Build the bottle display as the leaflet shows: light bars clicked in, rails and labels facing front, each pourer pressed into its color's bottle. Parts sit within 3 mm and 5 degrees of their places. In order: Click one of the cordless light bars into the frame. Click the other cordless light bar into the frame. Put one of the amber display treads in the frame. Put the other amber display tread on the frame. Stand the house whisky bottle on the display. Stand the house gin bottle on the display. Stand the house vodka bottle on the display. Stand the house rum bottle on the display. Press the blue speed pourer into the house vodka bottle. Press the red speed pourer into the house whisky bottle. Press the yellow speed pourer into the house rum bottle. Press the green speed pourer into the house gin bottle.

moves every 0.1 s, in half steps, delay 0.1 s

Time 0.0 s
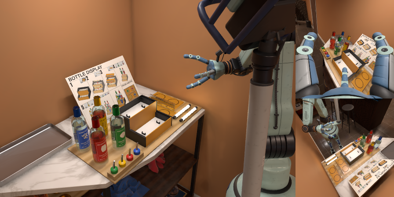C530 R549611495402506481483527595142t500418647i571541647m429541647e603549440

hold
B503503500
B512510500
B522518500
B529524499
B530525499
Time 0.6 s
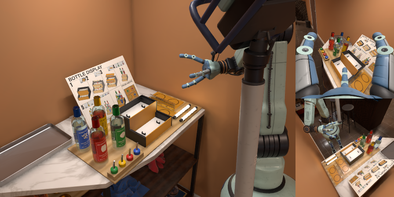C530 R542610497402506481483527595142t500418647i571541647m429541647e597550442

B525521499
B515512500
hold
hold
hold
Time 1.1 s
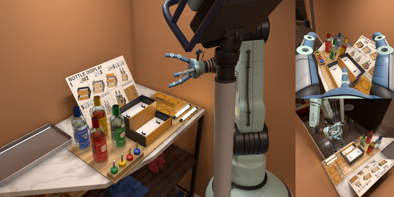C530 R529611499402507481483527595142t500418647i571541647m429541647e583549444

hold
hold
hold
hold
hold
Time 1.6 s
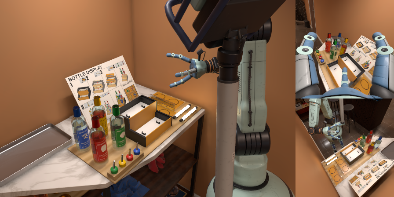C530 R530611499402506481483527595142t500418647i571541647m429541647e584549444

hold
R503514504502498492500t500504500i496498500m504498500
R505532507504494481500t500512500i490494500m510494500
R508546514506492473500i490494500m510494500
R509554517508490470500t500510499i491495499m509495499
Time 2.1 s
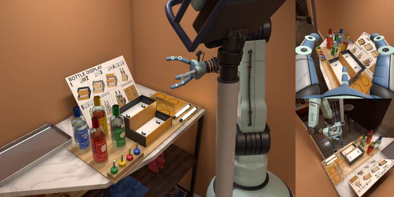C530 R531616500404516478483527595132t500426647i564537647m436537647e584550445

R512556516509488468500t500507500i491495500m509495500
R513556517512488466500t500505500i490495500m510495500
R515556518514488467500t500505500i490494500m510494500
R517556519514488467500t500506500i490494500m510494500
R518554521513488468500t500508500i490494500m510494500
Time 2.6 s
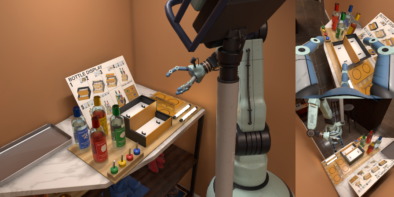C530 R535632504415545471479522595103t500437647i550529647m450529647e583551451

R519552522515488469500t500508500i490494500m510494500
R520550521517486470500t500508500i490494500m510494500
R519548522519486470500t500508500i490494500m510494500
R521546523520486472500t500509500i489494500m511494500
R522546526520484472500t500510500i489494500m511494500
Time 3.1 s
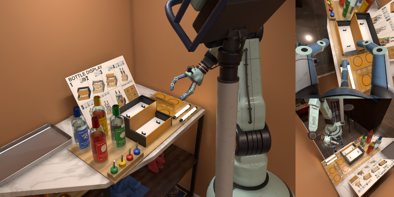C530 R540647510435570471471513595072t500449647i535520647m465520647e582553455

R521544528520484472500t500512500i489494500m511494500
R521542528521484475500t500512500i495497500m505497500
R523540529523484476500t500512500i495497500m505497500
R522538531523482476500t500512500
R519536531523482476500t500508498i488493496m512493496
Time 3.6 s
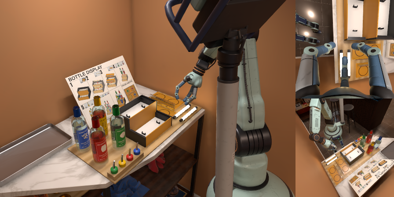C530 R547659518458588478458503591043t500467647i524514647m476514647e580555459

R520534534523482479500t500504500i499500500m501499500
R519532536523480479500t500502500
R517532535525480480500
R514530536524480481500
R514528536524480481500i501500500
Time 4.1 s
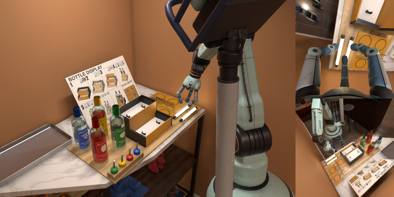C530 R553669528478597493441493581035t500473646i522513647m478512647e578557461

R512526539526478482500m499501500
R512528536525478484500
R509536533515480486500
R507544529506484485500
R503544520495490488500
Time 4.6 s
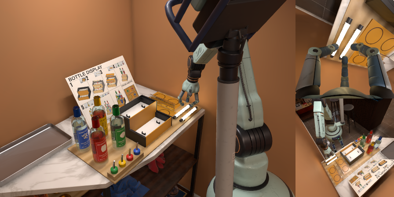C530 R556678538492599508425489565037t500474646i522513647m477513647e575559465

R500536509489496491500
R499520502
hold
R501500498
hold
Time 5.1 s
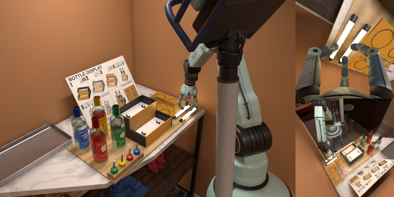C530 R556684540497600503423496563037t500474646i522513647m477513647e573564473

R503502499
R508516498
R514530496
R513532498
R507526499
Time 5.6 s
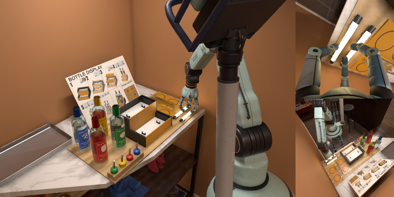C530 R558688539497600502423496563037t500474646i522513647m477513647e573565474

R503524499
R500522500
R500514500
hold
hold
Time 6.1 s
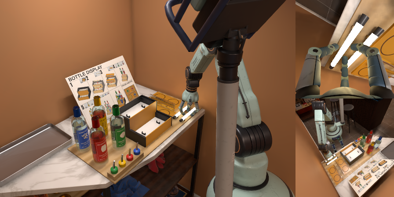C530 R559694539497600503423496563037t500474646i522513647m477513647e572567477

hold
Rt500505500i496497500m505497500
hold
Rt500505500i495497500m505497500
Rt500505500i495498500m505497500
Rt500505500i495498500m505497500
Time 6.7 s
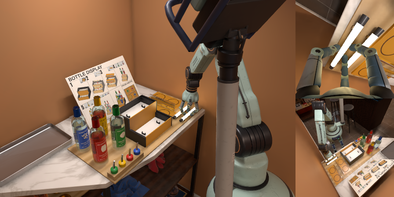C530 R559693539497600503423496563026t500479646i518510647m482511647e572567477

Rt500505500i495497500m505497500
Rt500499500i495497500m506496500
Ri494496499m506496499
Ri494495499m507495499
Ri494495499m507495499
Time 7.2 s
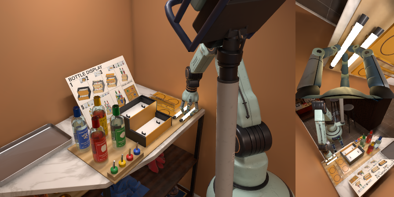C530 R559693539497600503423496563019t500479647i513509648m487509648e572567477

Rt500501500i494495499m507495499
Ri493495499m508494498
Ri492494498
Rt500508497i489492493m512491492
Rt500521489i474483479m527482478
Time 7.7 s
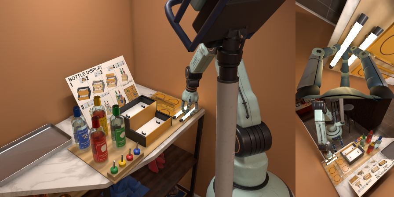C530 R559693539497600503423496563013t500479647i509507649m491507649e572567477

Rt500532480i464477463m537476462
Rt500534478i464476460m537476459
Rt500533478
hold
hold
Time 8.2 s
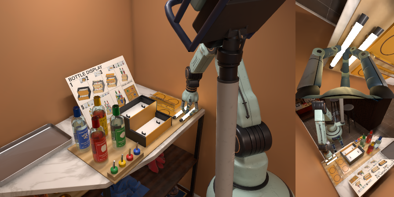C530 R559693539497600503423496563007t500482646i505506646m495506646e572567477

R499474497t500532479
R497444494
R479426484510500506500
R461426471521500512500
R447430459528500516500
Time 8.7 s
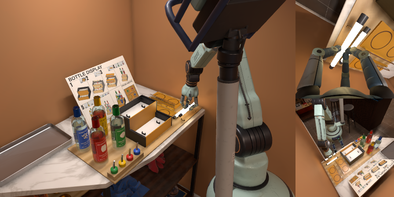C530 R556682537494600508423490563007t500482646i505506646m495506646e574562470

R441436453530500519500
R437442453532500520500
R435450452530500519500
R427462447525498516500
R420478443514498512500
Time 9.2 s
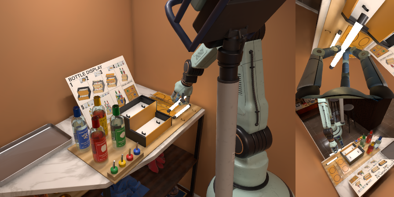C530 R539666525478591535427460556007t500482646i505506646m496506646e578550444

R417500444495498502500
R418518449478500490500
R423536457470500483500
R429548460468498480500
R434552463467498481500
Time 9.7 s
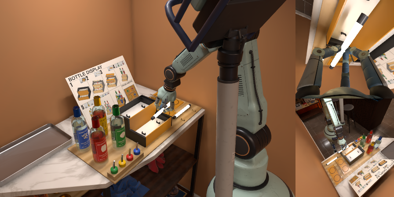C530 R518669511484595525425472559007t500482646i505506646m496506646e573551443

R440550464469500482500
R452540471476500486500
R463528479482498492500
R482514487489498496500
hold
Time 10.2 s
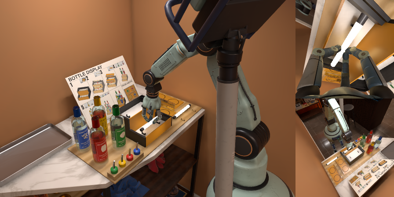C530 R505680502497600503422496562007t500482646i505506646m496506646e557559455

hold
R502500501
hold
hold
R500514504503502504500
R498528508506504506500
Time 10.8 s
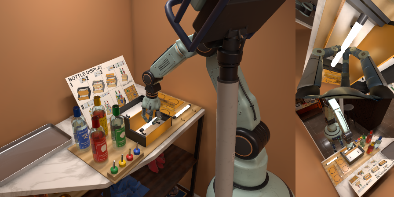C530 R505680502497600502422497562007t500482646i505506646m496506646e557560456

R498530508
R499526502
R500524500
R500522500
R500522500
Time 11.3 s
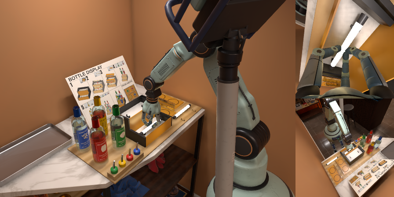C530 R505688503495600504423493564007t500482646i505506646m496506646e554562458

R500526500
R500526500500500500500i465477462
hold
hold
R500516500
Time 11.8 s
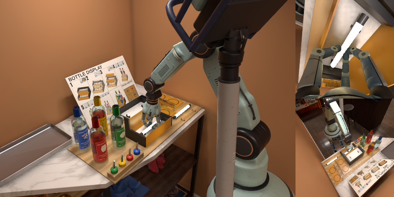C530 R505689503494600505423492564007t500482645i505506646m496506646e554563459

R500508500
R500500500
R500494500
hold
R500496500
hold
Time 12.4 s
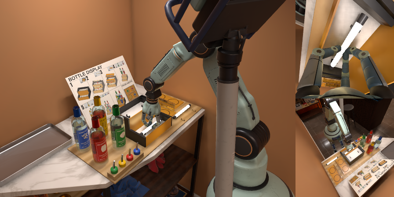C530 R505688503495600505423493564006t500482646i505506646m496506646e554563458

hold
Rt500517492i479486484m521486484
Rt500501500i499500500m501500500
Rt500498500i502501500m498501500
Rt500496499i503502499m497502499
Rt500491499i512506499m488506499
Rt500490500i512505500m487505500
Rt500496501
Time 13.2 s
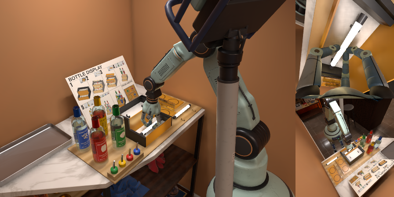C530 R505687503495600505423493564017t500476646i510509646m491509646e554562458

Rt500503501i506501501m493501501
Rt500506500i503500500m497500500
Rt500504500
hold
hold
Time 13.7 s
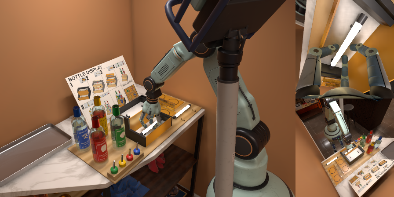C530 R505687503495600505423493564032t500476646i520512647m480512647e554562458

R504480505502500501500t500498500i502501500m498501500
R512460511507500504500
R534456529516500509500m498501500
R555460545523500513500
R567462556528500516500
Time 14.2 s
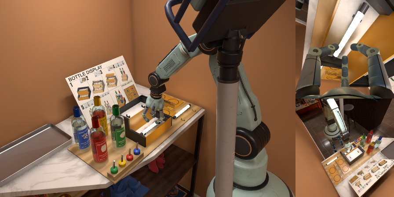C530 R509680508490599513424484563036t500474646i522513647m478513647e560558455

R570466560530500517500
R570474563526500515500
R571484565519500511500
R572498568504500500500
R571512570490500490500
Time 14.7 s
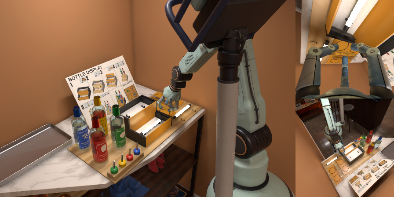C530 R528673525476592532427461557036t500474646i522513647m478513647e572553450

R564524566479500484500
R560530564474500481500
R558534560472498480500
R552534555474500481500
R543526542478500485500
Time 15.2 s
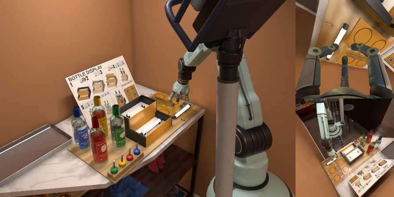C530 R545680542491599511423486562036t500474646i522513647m478513647e571561467

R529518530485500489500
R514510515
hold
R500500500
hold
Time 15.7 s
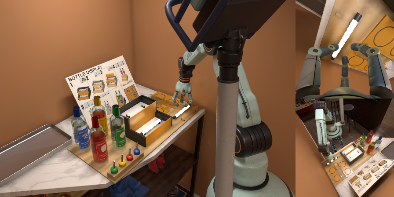C530 R550683547497600502422496563036t500474646i522513647m478513647e570568477

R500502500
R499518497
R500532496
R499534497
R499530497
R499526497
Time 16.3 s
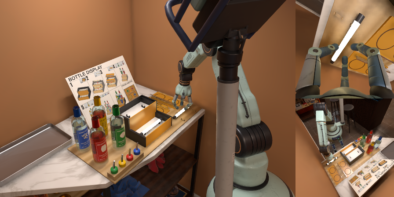C530 R550689547497600502422496563036t500474646i522513647m478513647e569570479

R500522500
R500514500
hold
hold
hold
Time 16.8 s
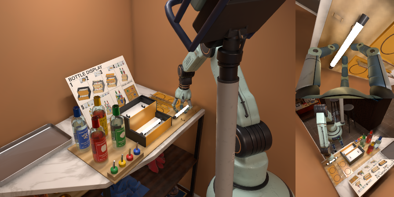C530 R550694546497600503422496563036t500474646i522513647m478513647e569572481

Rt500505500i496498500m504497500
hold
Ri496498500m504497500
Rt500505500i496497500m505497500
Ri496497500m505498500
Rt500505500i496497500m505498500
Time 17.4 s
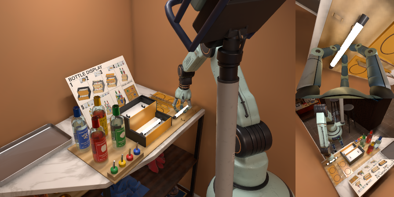C530 R550694547497600503422496563026t500479646i518511647m482510647e569572481

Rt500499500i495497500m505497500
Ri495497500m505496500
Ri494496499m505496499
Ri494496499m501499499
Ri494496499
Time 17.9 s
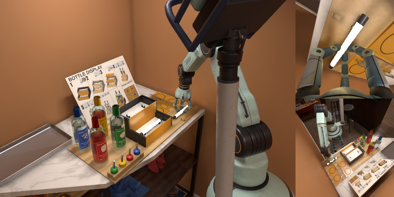C530 R550693547497600503422496563019t500479647i513508648m488508648e569572481

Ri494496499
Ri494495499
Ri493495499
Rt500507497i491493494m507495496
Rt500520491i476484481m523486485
